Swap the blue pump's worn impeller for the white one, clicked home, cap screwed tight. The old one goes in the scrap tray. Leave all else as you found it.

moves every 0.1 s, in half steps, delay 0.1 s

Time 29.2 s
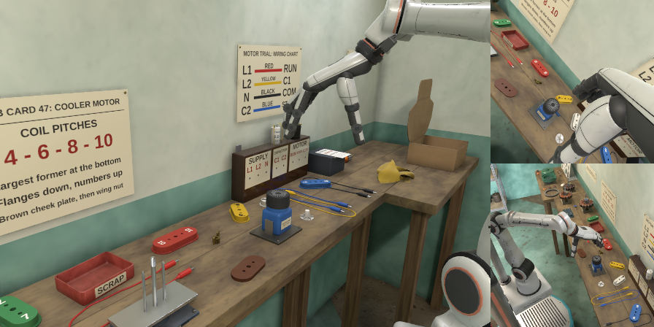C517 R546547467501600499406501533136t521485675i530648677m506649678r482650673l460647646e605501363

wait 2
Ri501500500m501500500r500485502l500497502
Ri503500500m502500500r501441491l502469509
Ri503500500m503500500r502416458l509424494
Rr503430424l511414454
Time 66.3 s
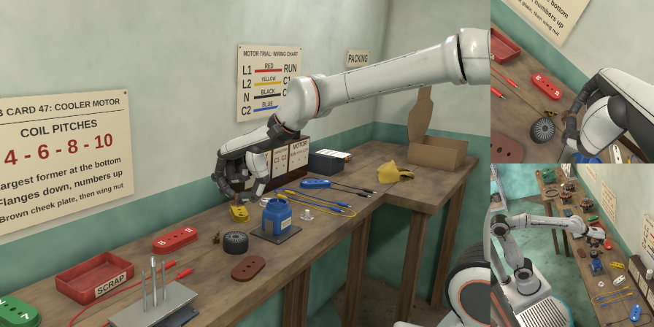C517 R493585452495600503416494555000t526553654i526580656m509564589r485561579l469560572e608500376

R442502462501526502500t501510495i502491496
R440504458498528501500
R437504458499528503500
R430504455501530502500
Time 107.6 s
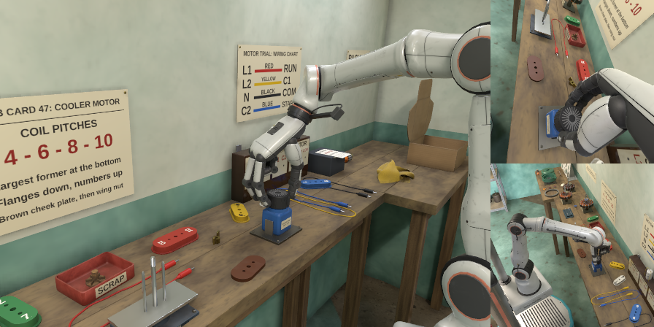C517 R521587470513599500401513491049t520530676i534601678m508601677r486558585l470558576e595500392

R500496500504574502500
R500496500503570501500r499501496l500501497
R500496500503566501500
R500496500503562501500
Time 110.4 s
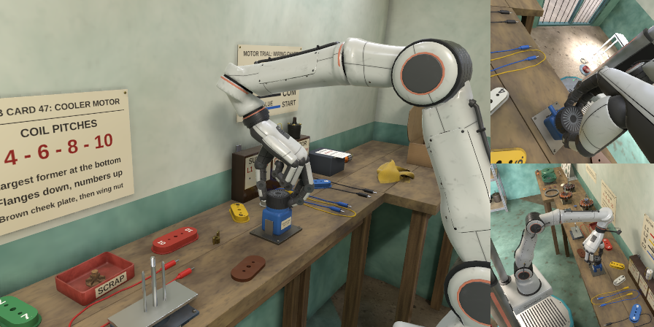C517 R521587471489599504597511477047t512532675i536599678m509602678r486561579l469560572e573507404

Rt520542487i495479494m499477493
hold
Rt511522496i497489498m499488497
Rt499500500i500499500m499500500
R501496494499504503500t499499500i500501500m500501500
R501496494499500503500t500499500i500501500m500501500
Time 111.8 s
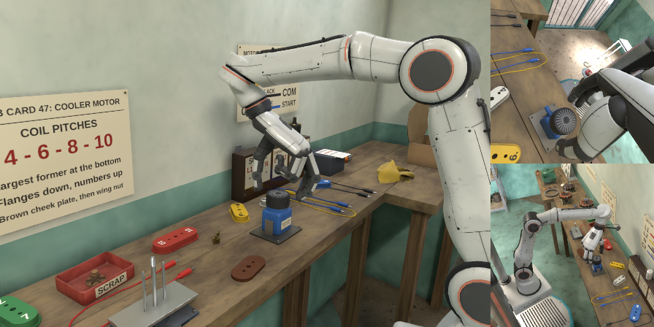C517 R523576468487599501599513495097t520508677i534626678m509627678r486557589l469557580e578504399

R542430461502442499500t501498500r500500503l500500502
R545434456502438499500m500499500r500500503l500500502
R542442461502444499500r500500503l501500502
R530458473499462498500l501500502
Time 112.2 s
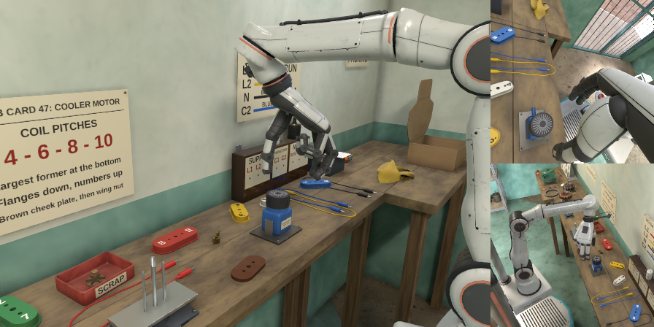C517 R532562460488599496592513537100t521506677i534627678m509627678r486557592l469556582e595500385

R516478485499478498500l501500502
Rl500499501
Rl500499501
R500500500
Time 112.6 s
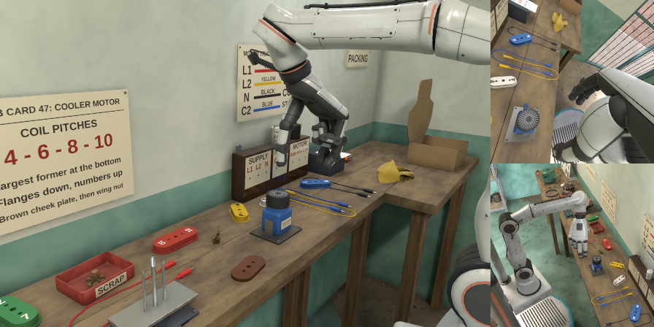C517 R534559458489599494588512546100t521506677i534627678m509627678r486557593l469556584e599499382

hold
hold
hold
hold
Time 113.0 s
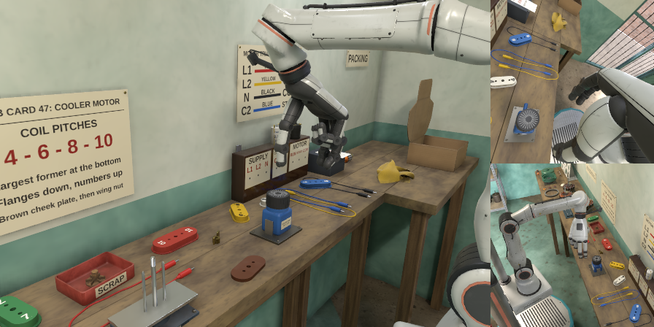C517 R534559458489599494588512546100t521506677i534627678m509627678r486557593l469555585e599499383

hold
hold
hold
hold
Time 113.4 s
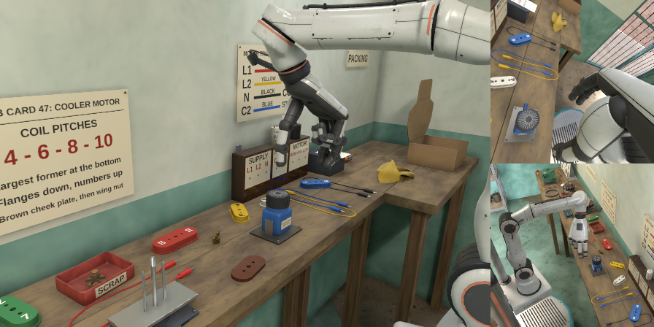C517 R534559458489599494588512546100t521506677i534627678m509627678r486557593l469555585e599499383

done
